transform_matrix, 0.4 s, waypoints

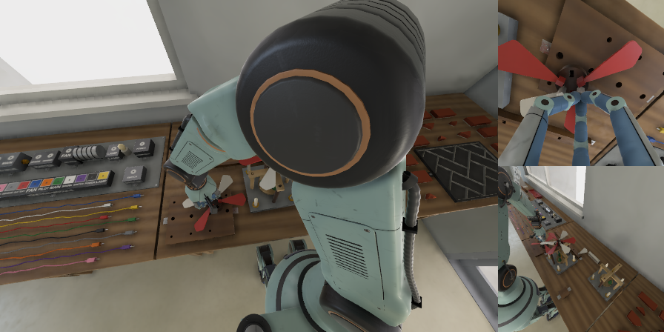R 270 321 81, 0 0 -100, 6 100 0, 1, tips 0 -9 146, 8 4 145, -6 4 145. Base. Camera 41 201 670, 51 -7 -86, -15 -99 0
matrix: -0.998 0.063 0.003 0.270 0.063 0.998 0.005 0.321 -0.002 0.005 -1.000 0.081; gripper: 0.001; thumb: 0.000 -0.009 0.146; index: 0.008 0.004 0.145; middle: -0.006 0.004 0.145
base: 0.000 0.000 0.000

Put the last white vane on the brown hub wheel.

matrix: -0.887 0.458 -0.057 0.379 0.458 0.889 0.002 0.255 0.051 -0.025 -0.998 0.113; gripper: 0.029; thumb: 0.000 -0.022 0.147; index: 0.019 0.011 0.147; middle: -0.019 0.011 0.147
